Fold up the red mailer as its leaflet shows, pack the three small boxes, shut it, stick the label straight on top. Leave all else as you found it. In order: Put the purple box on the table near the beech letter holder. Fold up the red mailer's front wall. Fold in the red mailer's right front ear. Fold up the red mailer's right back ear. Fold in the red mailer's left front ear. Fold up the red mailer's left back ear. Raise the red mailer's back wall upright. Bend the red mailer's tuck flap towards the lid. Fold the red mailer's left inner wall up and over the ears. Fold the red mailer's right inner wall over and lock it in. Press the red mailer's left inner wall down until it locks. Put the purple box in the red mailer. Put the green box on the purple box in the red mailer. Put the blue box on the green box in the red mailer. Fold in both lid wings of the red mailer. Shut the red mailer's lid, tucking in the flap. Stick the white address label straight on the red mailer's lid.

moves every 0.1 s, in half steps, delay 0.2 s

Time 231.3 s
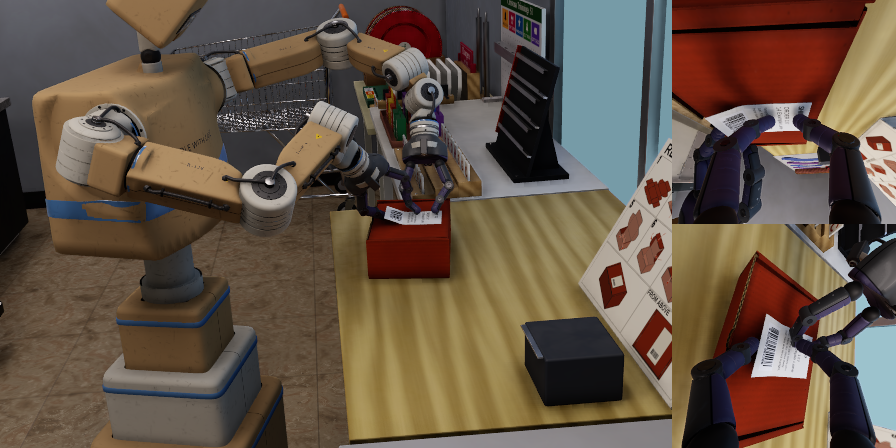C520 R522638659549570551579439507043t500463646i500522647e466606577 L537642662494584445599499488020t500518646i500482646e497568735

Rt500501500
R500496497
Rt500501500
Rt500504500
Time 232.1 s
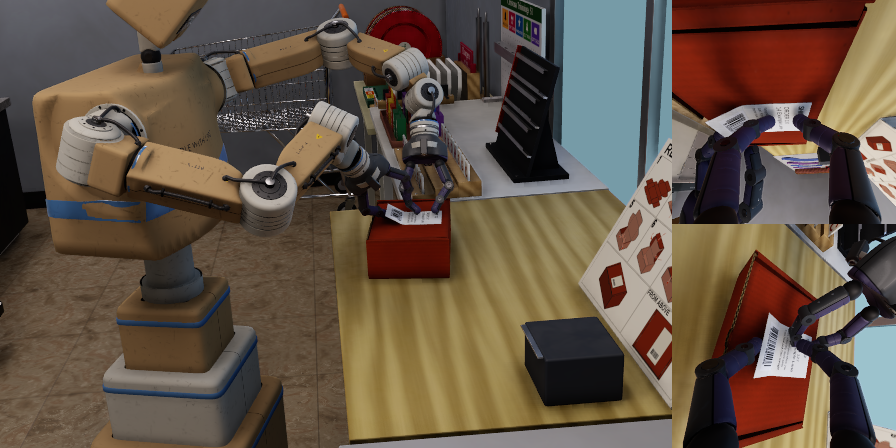C520 R522638659550570551579439507035t500470646i500522647e466606577 L537642662494584446599499488020t500518646i500482646e497568735

R497498497
hold
R493496498
R492494500 Li500500501
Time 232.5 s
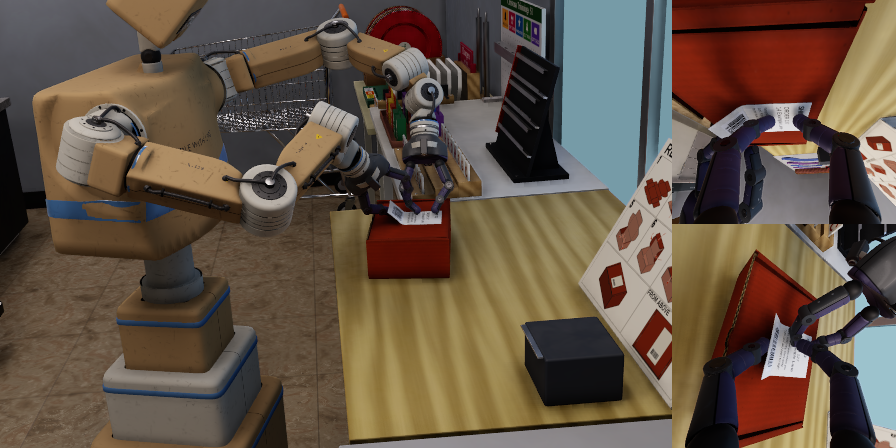C520 R522638659550570551579439507029t500476646i500522647e466606577 L537642662494584446599499488020t500518646i500482646e497568735

R489494500 Lt500503501
R489496500
R486498499
R486496499
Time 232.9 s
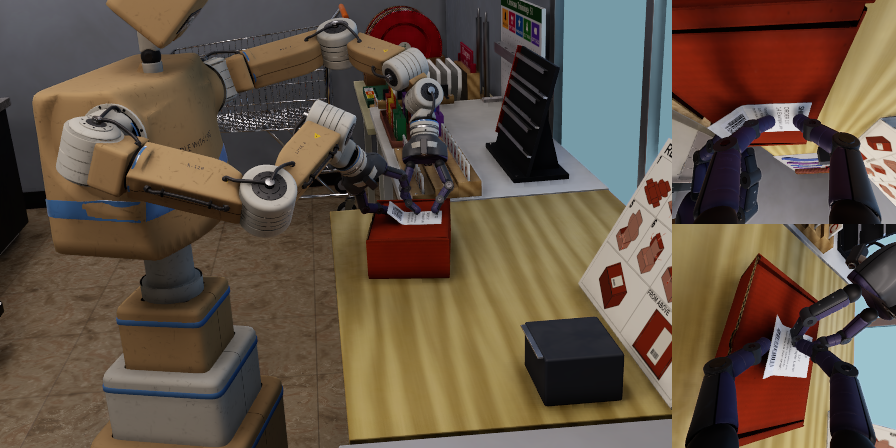C520 R520637659550570551579439507029t500476646i500522647e465606577 L537642662494584446599499488020t500519646i500482646e497568735

R489496500 Lt500502502
R493498498 Li500499502
R494498500
L494518497501500501500
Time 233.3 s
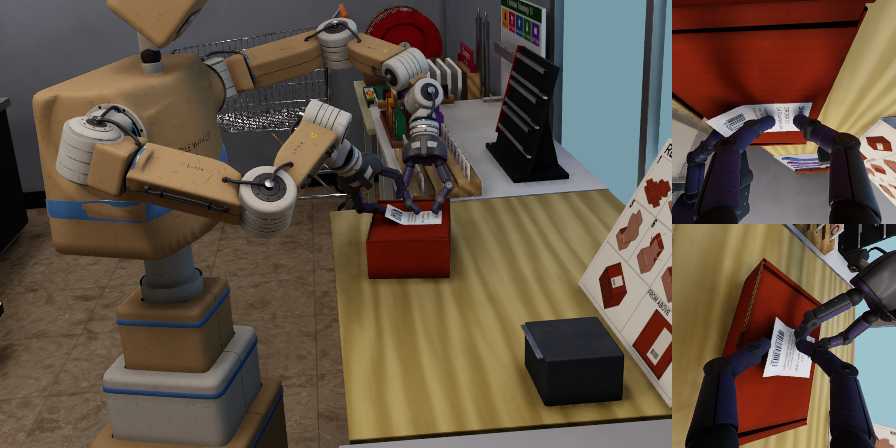C520 R518637659550570551579439507029t500476646i500522647e465606577 L537642662494584446599499488020t500518646i500482647e497568735

hold
Lt500503501
hold
R496494496
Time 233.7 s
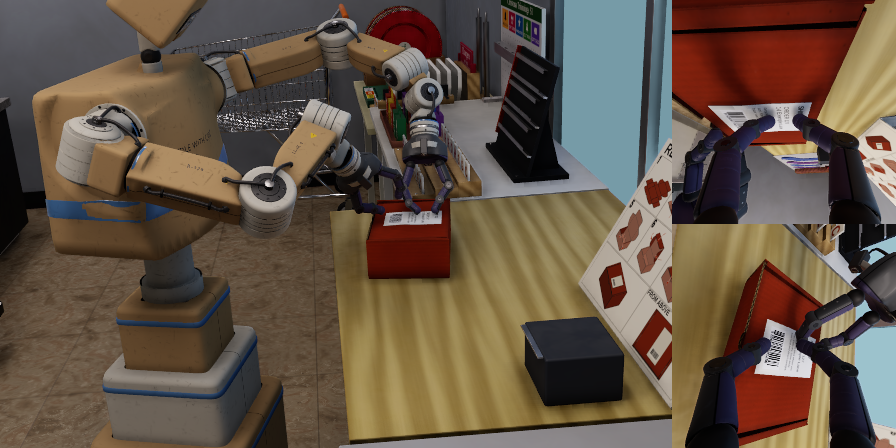C520 R518637659550570551579439507029t500476646i500522647e465606577 L537642662494583445599499488020t500518646i500482647e497568735

R492488491e503486489 Lt500503501
R482480481501500499500e504480472 L494516497i500499501
R474474469503500494500e500480453 L494514497
R467470446509496489500e487494422 L494506497
R462468426516494482500e463524390 L494496497
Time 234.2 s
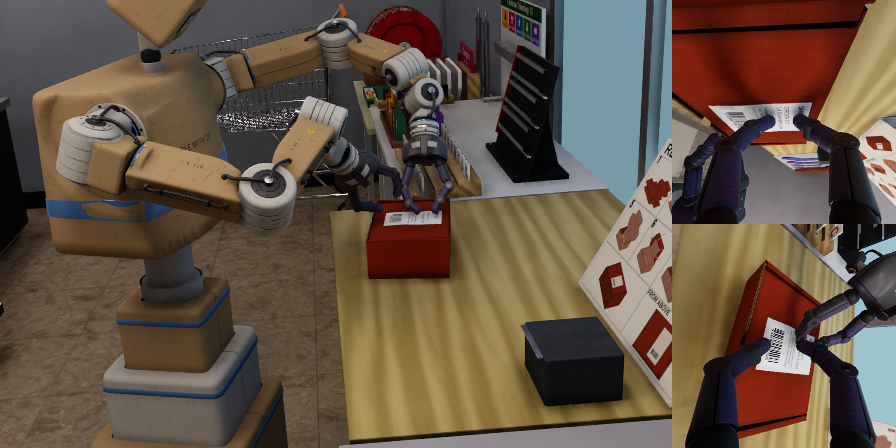C520 R516634657550569551578438506029t500476646i500522647e466603572 L537642662494583445599499488020t500519646i500482647e497568735

R459470409524492475500e432552372 L485488495503500500500
R457470401525492471500 L473480492503500500500
R459474409524494473500 L456482491504500499500t500499500
R466476425521494475500 L447490490507500499500t500498499i500500499
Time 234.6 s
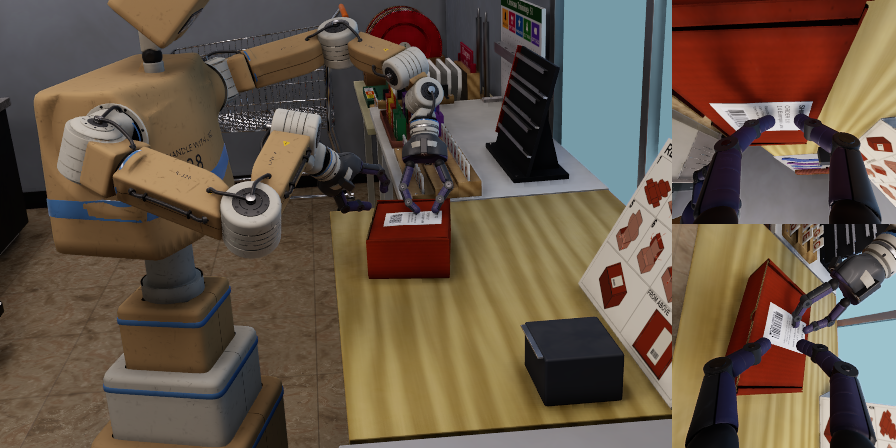C520 R509628641557555561569428501029t500476646i500522647e453611547 L535641661493584446599500488023t500521647i500482648e496566736

R478484447513496482500 L449504490
R488490470507498490500 L463514493504500502500
R497496491504498496500 L482520498e503504492
R499498499 L492520500
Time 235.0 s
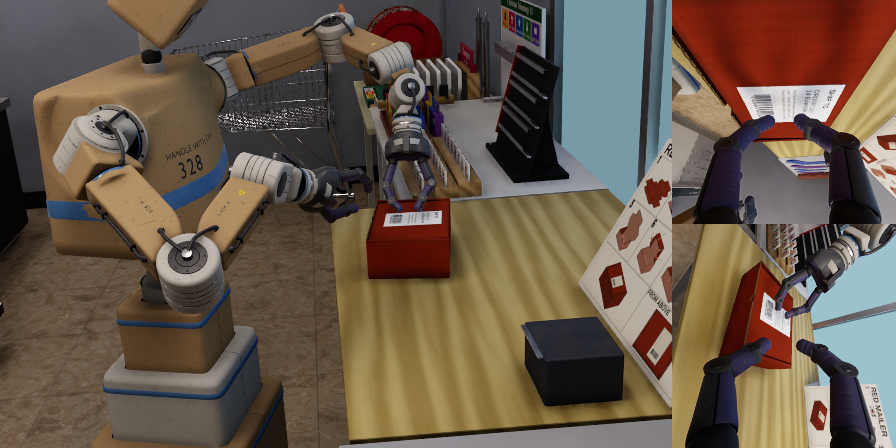C520 R503624628562539568558419494029t500476646i500522647e437618534 L526641659494586450599500488021t500519646i500482647e496565738

L496514501
hold
L496512501
hold
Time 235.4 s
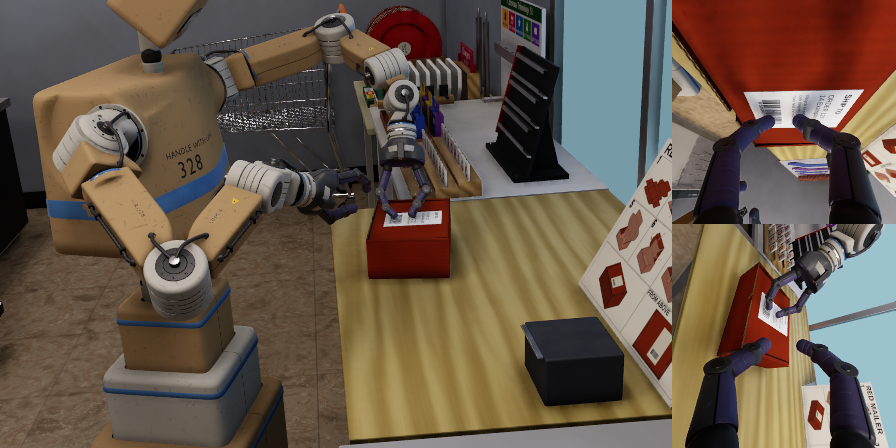C520 R503624627562537570557418493029t500476646i500522647e436619533 L525643659495586449599499488020t500518645i500482647e496565738

Li500501500
Li500503499
Lt500497499i500508497
Lt500493498i500513495
Lt500501501i500498501
Lt500503502
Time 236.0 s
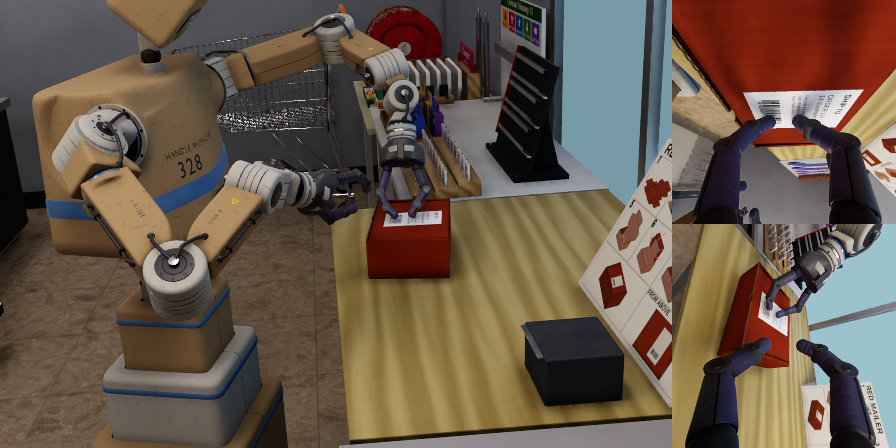C520 R503624627562537570557418493029t500476646i500522647e436619533 L525643659495586449599499488014t500517645i500486645e496566738

L491510503t500504503
R497498503 Lt500504503
hold
hold
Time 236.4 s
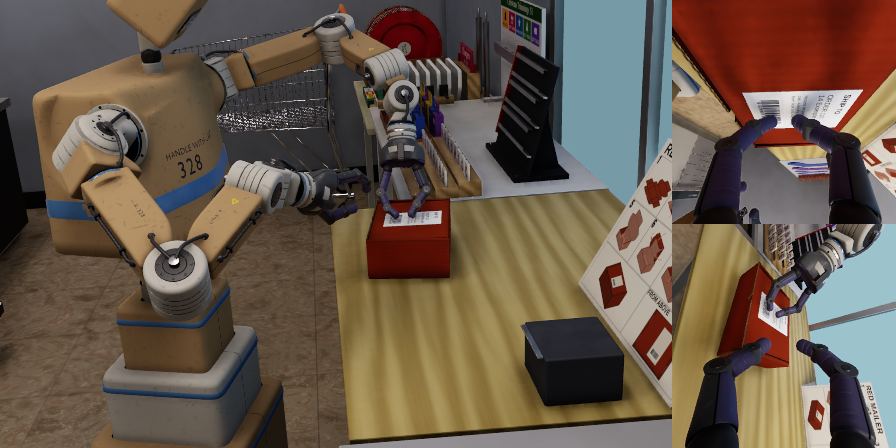C520 R503624627562537570557418493029t500476646i500522647e436619533 L525643659495586449599499488017t500517645i500483646e496565738

Lt500504502
R499496501
Lt500505503
L494508503
L494500503t500506503
